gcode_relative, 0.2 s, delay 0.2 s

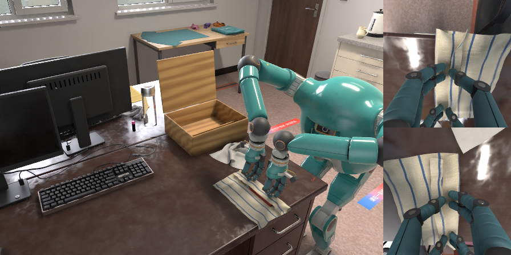R 532 -31 37, 3 -1 -100, -100 -2 -3, 4, tips 0 -11 145, 12 10 146, -12 10 146. L 532 83 36, 3 0 -100, 100 1 3, 4, tips 0 11 145, 12 -10 147, -12 -10 146. Base. Camera 1247 599 810, -48 -72 -51, -83 55 1

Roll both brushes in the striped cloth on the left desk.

T1 G91 G1 X0.1 Y-0.1 Z-0.8 A0.0 B0.0 C0.0 S4.4
T2 G91 G1 X0.0 Y0.0 Z0.0 A0.0 B0.0 C0.0 S4.1
